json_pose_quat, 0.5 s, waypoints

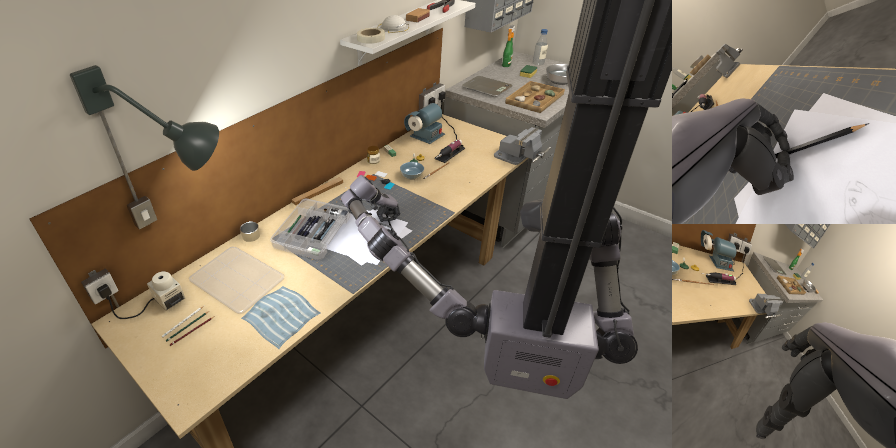R 508 -104 369, 0 0 -100, 100 0 0, 96, tips 15 -12 123, 26 105 124, 5 106 125, -16 106 122, -40 102 103. L 510 556 6, 1 0 -100, -62 78 0, 0, tips 15 -37 108, 21 -52 110, 5 -44 68, -11 -40 60, -27 -38 55. Base. Camera -1059 239 1293, 73 26 -63, 27 -96 -7
{"right": {"position": [0.508, -0.104, 0.369], "rotation": [0.000, -0.707, -0.707, 0.000], "gripper": 0.096, "thumb": [0.015, -0.012, 0.123], "index": [0.026, 0.105, 0.124], "middle": [0.005, 0.106, 0.125], "ring": [-0.016, 0.106, 0.122], "little": [-0.040, 0.102, 0.103]}, "left": {"position": [0.510, 0.556, 0.006], "rotation": [0.004, -0.329, 0.944, 0.000], "gripper": 0.000, "thumb": [0.015, -0.037, 0.108], "index": [0.021, -0.052, 0.110], "middle": [0.005, -0.044, 0.068], "ring": [-0.011, -0.040, 0.060], "little": [-0.027, -0.038, 0.055]}, "base": [0.000, 0.000, 0.000]}

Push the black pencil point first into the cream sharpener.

{"left": {"position": [0.518, 0.558, 0.059], "rotation": [0.047, -0.328, 0.944, 0.003], "thumb": [0.016, -0.046, 0.104], "index": [0.020, -0.043, 0.104], "middle": [0.005, -0.045, 0.063], "ring": [-0.011, -0.041, 0.057], "little": [-0.027, -0.039, 0.051]}}
